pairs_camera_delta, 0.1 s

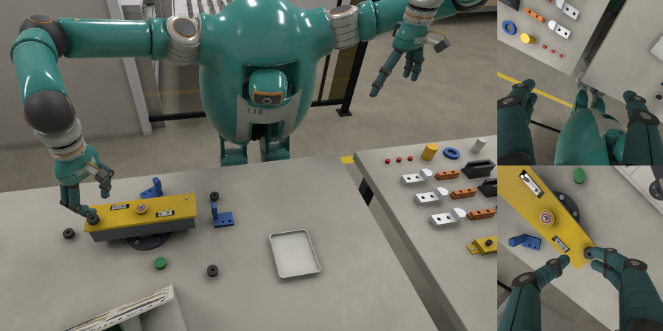R -336 77 691, -1 71 70, -46 62 -64, 30, tips 0 -24 145, 12 23 146, -12 24 147. L 362 -208 782, -2 72 70, -81 40 -43, 126, tips 0 75 145, 12 -74 147, -12 -74 147. Base. Camera 1548, 2 -71 -70

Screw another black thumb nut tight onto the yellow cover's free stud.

R: position x=+46 y=-23 z=+13 rotation rx=+0.3 ry=-10.7 rz=-10.5 grip=+2 thumb thumb_x=+0 thumb_y=-1 thumb_z=+0 index index_x=+0 index_y=+1 index_z=+0 middle middle_x=+0 middle_y=+1 middle_z=+0 | L: position x=+0 y=+0 z=+0 | base forward=+0 left=+0 turn_left=+0.0
